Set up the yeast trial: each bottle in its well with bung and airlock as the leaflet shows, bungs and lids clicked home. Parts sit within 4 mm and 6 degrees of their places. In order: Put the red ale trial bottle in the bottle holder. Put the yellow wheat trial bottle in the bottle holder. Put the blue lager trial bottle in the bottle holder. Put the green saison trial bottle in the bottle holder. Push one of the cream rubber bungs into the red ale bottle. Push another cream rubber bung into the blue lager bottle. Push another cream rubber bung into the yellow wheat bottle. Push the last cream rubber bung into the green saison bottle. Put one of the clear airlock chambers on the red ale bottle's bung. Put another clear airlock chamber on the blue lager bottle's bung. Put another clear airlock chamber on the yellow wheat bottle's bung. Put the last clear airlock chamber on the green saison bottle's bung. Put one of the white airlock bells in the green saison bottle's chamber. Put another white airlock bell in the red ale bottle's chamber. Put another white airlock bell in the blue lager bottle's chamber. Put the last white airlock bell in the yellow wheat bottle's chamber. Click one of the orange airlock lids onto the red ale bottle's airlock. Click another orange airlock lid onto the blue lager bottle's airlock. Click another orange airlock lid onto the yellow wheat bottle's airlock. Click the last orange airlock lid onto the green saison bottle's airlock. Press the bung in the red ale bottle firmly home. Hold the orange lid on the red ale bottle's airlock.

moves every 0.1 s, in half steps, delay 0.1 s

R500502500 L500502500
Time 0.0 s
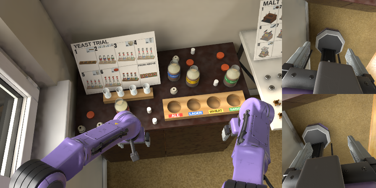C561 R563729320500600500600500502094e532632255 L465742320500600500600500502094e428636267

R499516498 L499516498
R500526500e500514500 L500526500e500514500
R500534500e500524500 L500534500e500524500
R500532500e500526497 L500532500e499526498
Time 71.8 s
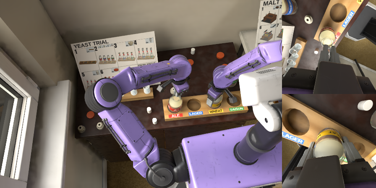C561 R558783385498600502573500568069e599658365 L512752380500600501537501407008e451662334

R497530500490502488500e498530523
R494528502479500478500
R493528504479502478500
R497528500492502494500
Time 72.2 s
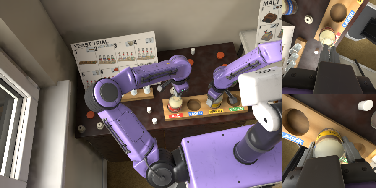C561 R558783385501600500573500569069e599660367 L512752380500600501537501407008e451662334

R502528499508502509500
R505528496517502520500
R505526493517500520500
R502526496504498507500
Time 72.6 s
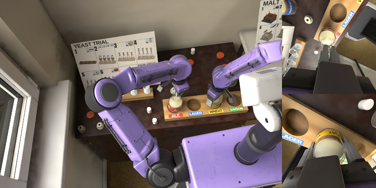C561 R558784385498600503574499568069e599658365 L512752380500600501537501407008e451662334

R499526498493498495500
R494526502483498486500
R493526504482500481500
R496526501492500494500
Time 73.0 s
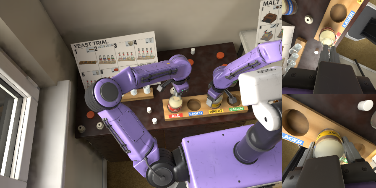C561 R558784385501600500573499568069e599660367 L512752380500600501537501407008e451662334

R500526500505500506500
R502526499506500508500
R499524498
R499524498500500503500
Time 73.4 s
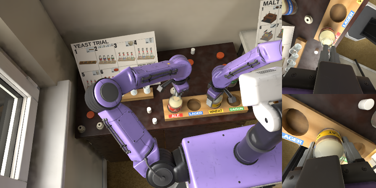C561 R558784385501600500573499568068e599660367 L512752380500600501537501407008e451662334

hold
R499524498
hold
R499520498
R499514498
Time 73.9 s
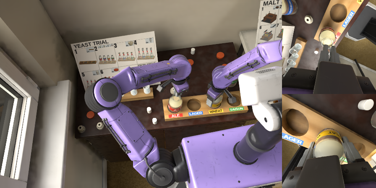C561 R558784385501600500573499568068e599660366 L512752380500600501537501407008e451662334

R499510498498500501500e508504504
R499510498498500501518e508502504
R499508498e508502504
Re504500502
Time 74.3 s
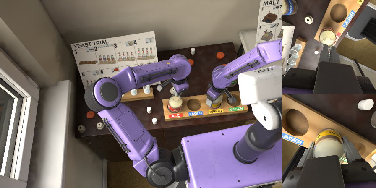C561 R558784385500600500573500568085e600660366 L512752380500600501537501407008e451662334

R500510500500500500500
hold
hold
hold
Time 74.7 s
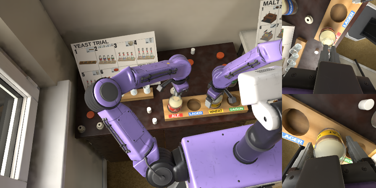C561 R558784385500600500573500568086e599660366 L512752380500600501537501407008e451662334

hold
R500496500 L502510512500496500540
R500478500 L499510527500492500540
R500448500 L501510554500480500540
R502422499e554458471 L500510578500470500540
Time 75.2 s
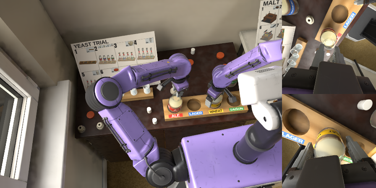C561 R558781385500600500573500568086e601658365 L512752382500600501539501408041e452662335

R503400500 L501510601500458500540
R508394504 L500512612500452500515e552524550
R538414518 L501510619500446500500e558530553
R571448532 L499510621500446500500e562536552
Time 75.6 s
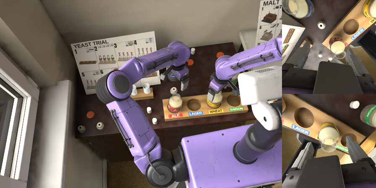C561 R559760386500600501573500568086e615648357 L512752402499600500563500422094e463666345

R600490544 L501510622502446499500e568542553
R613518551 L501514619503450500500e571554553
R611532551498500501500 L502530602503458500500
R601534546 L501548575503470500500
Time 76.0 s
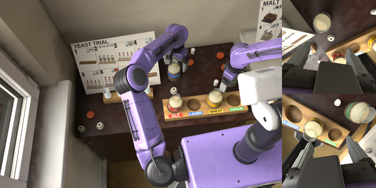C561 R576756394500600500573500568086e631650355 L512752424500600499585500447094e476675354

R575528533 L499554543502484499500
R551522520 L497546518
R525516511 L498532504503498500500
R510512502
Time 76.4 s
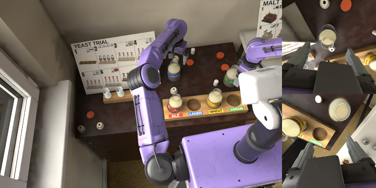C561 R589759400499600500573501568086e638653355 L512760431500600499590499456094e480682358

hold
hold
hold
L497520500
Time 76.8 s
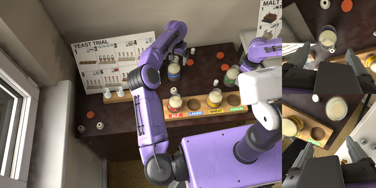C561 R590760400499600500573501568086e637653355 L512760431500600500590500457094e480682358

L496532501
L493554501
L496572501
L497586500499500498500
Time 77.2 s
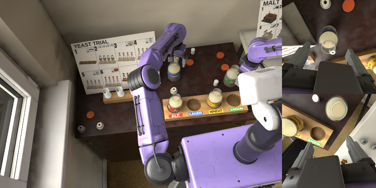C561 R590759400499600500573501568086e637653355 L511766431500600500590500457094e480684358

L500588500
L500586500
L500580500
R500510500 L500566500
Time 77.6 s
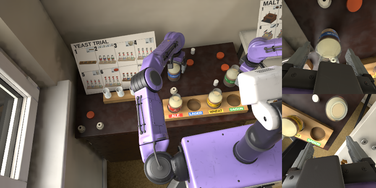C561 R590760400499600500573501568086e637653355 L511780432500600499590499456094e481692360

L500548500
L500530500
L500516500
hold
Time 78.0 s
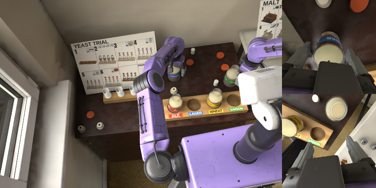C561 R590760400499600500573501568086e637653355 L511787432500600499590500456094e483697361

hold
L500510500500500500460
L500510500500500500460
L500510500500500500460
L500510500500500500490
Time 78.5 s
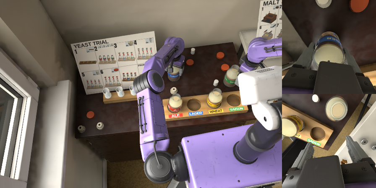C561 R590760400499600500573501568086e637653355 L511787432500600499590500457068e483697361

L500502500500500500490e492498496
L500492500500500500490
L500480500
L500472500
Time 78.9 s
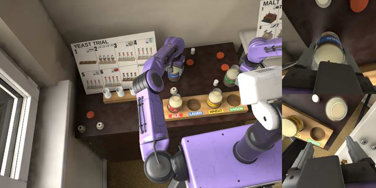C561 R590760400499600500573501568086e637653355 L511785432500600499590500456068e482696361

L500472500
hold
hold
hold
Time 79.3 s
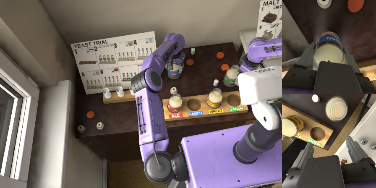C561 R590760400499600500573501568086e637653355 L511780432500600500590500457068e481694360

hold
L500506497
hold
hold
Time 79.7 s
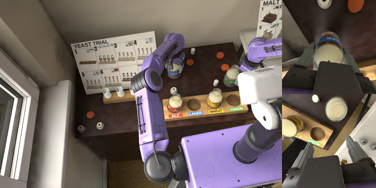C561 R590760400499600500573501568086e637653355 L511780432500600499590499456068e481694360

hold
L505502488500504500500
L512498474500508500500
L524490448500516500500
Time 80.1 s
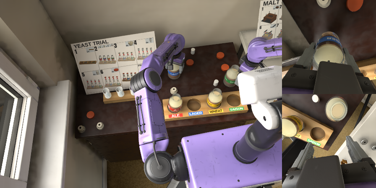C561 R590760400499600500573501568086e637653355 L511780431500600499589500455068e481693360

L533482425500524500500
L544476403500534500500e468430475
L548472392500542500500e470430470
L552472388500546500500e476438471
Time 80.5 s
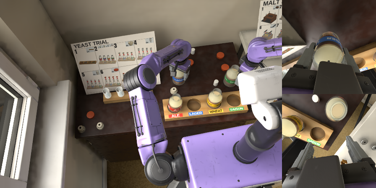C561 R590760400499600500573501568086e637653355 L519775414500600500578500438068e475679356

L552472388499546498500
L552472388497544500500
L548476389498542501500
L545494402498536501500e501468483
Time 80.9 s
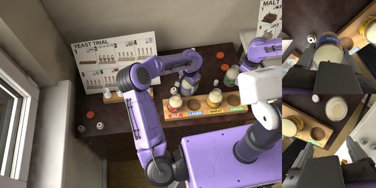C561 R590760400499600500573501568086e637653355 L527769396500600500560500420068e473671351

L537518419498526501500
L524534451497514500500
L509540479499506498500
L502530496
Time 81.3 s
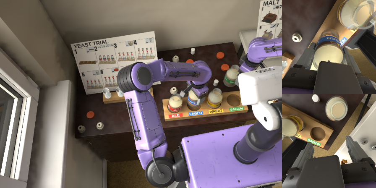C561 R590760400499600500573501568086e637652355 L533771383500600500548500412068e475667350

hold
hold
hold
hold
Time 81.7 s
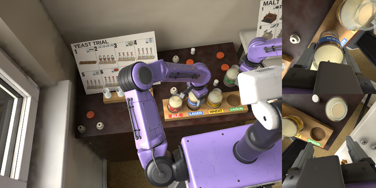C561 R590760400499600500573501568086e637652355 L533773383500600500547500412068e475668350

L500514500
L500522497
L499530496
L502532496
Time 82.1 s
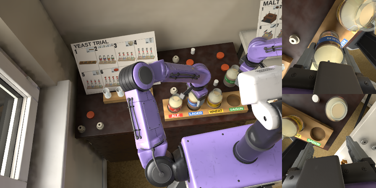C561 R590760400499600500573501568086e637652355 L533775383500600500547500412068e475668351

L500532497
L502530499
L499526498
L500524500
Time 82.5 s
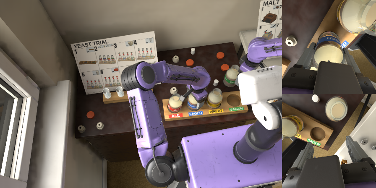C561 R590760400499600500573501568086e637652355 L533780383500600500547500412068e477671353

L500518500
L500512500501500502500
hold
hold
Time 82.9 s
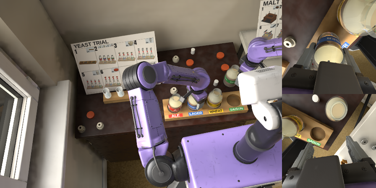C561 R590760400499600500573501568086e637652355 L533781382500600500547500412068e478672353

L500512500
L500518500e498512504
L500524500e500514506
L500524500
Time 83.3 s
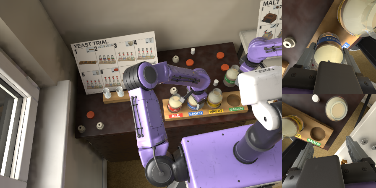C561 R590760400499600500573501568086e637653355 L533783382500600500548500412068e478673354

L500518500
hold
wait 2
L500510500
L500508500500500500518
